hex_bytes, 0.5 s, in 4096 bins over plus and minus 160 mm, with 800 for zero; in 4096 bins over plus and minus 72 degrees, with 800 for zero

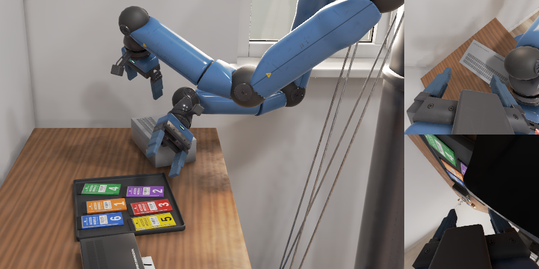R -79 581 1220, -21 42 -88, 64 74 20, 74. L -145 451 1441, 5 86 51, 72 32 -62, 94. Camera 660, 1 38 92, 100 -3 0

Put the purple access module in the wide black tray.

7757795EA800800800000800800800800800800004
